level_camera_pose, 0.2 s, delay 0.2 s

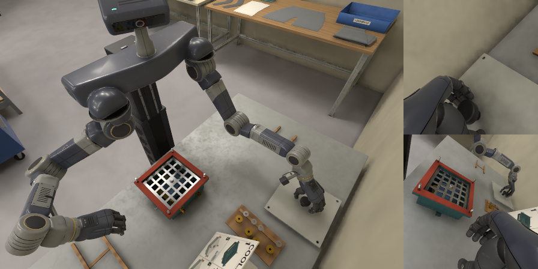R -335 699 208, 0 100 0, 85 1 53, 40, tips 15 19 124, 21 74 126, 4 74 125, -13 75 122, -28 76 109. L 383 877 348, 0 100 0, -60 0 80, 57, tips 15 -11 125, 21 -83 126, 4 -83 125, -13 -84 122, -27 -83 111. Base. Camera 916, -4 76 65, 100 5 0
R416675302500600500585501553040t500500500i500500500m500500500r500500500l500500500 L596719337500600500440500580057t500500500i500500500m500500500r500500500l500500500 B500500500

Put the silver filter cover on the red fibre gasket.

Ri500499500 L596719337500600500440500580049t500495500i500504500m500504500r500505500l499497498
